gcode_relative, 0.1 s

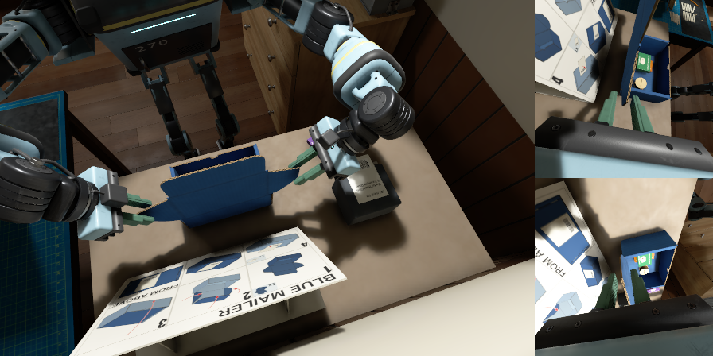R 638 -168 178, 5 44 -89, -99 10 -1, 24. L 673 145 164, -8 -68 -73, -99 11 0, 25. Base. Camera 888 -14 735, -37 15 -92, 39 92 0

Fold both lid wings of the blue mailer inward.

T1 G91 G1 X-0.1 Y1.2 Z-2.0 A0.0 B0.0 C0.0 S19.5
T2 G91 G1 X-0.3 Y-1.6 Z-1.4 A0.0 B0.0 C0.0 S20.1
